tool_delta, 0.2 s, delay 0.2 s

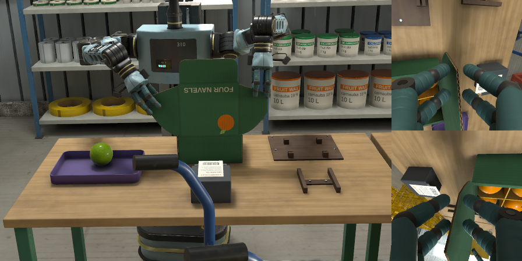R -154 581 1704, 58 76 -30, 20 23 95, 15, tips 19 -16 131, 19 16 131, -19 16 131, -19 -16 131. L 196 542 1697, -7 95 -29, -1 -29 -96, 15, tips 19 15 131, 19 -16 131, -19 -16 131, -19 15 131. Base. Camera 792, -1 36 93, 100 3 0

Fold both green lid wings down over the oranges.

R500503511500500500501t500500500i500500500m500500500r500500500 L500497508500500500500t500500500i500500500m500500500r500500500 B500500500
